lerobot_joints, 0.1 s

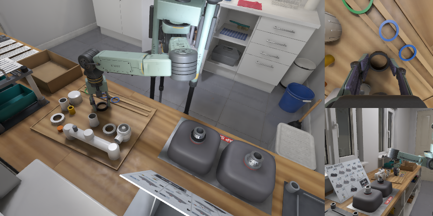R joints -23 105 95 119 79 79 -132, 573 -251 30, 0 0 -100, -62 78 0, 53. Torso joints 610. Base. Camera 1087 167 659, -68 -15 -72, -29 95 7
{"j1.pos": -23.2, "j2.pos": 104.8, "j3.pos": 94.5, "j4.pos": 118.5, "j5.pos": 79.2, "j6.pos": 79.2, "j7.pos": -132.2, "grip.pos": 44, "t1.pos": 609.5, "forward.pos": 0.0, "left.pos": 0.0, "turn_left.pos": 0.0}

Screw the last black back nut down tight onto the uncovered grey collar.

{"j1.pos": -24.6, "j2.pos": 106.4, "j3.pos": 92.4, "j4.pos": 118.5, "j5.pos": 76.8, "j6.pos": 80.3, "j7.pos": -134.1, "grip.pos": 36, "t1.pos": 609.7, "forward.pos": 0.0, "left.pos": 0.2, "turn_left.pos": 0.0}
